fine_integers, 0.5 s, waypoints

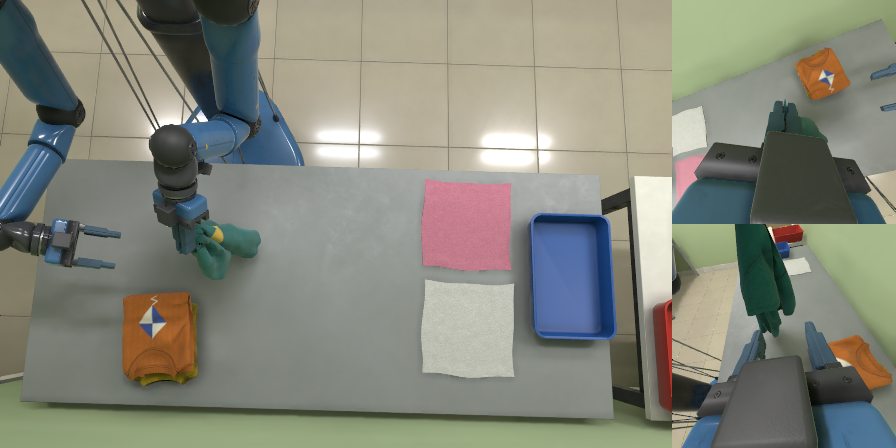R 485 -75 321, 7 92 -38, 100 -5 7, 58. L 481 118 430, 68 -5 -73, -39 -87 -31, 6. Base. Camera 603 416 1452, -17 0 -99, -4 100 1
48519,-7494,32107,-15148,-15032,-10889,5784,48075,11761,42993,-26980,7441,-10763,608,0,0,0

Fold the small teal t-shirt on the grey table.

48322,-6607,32716,-14956,-14878,-11105,5296,48461,11792,43168,-25085,11192,-10008,526,-1,-13,-1
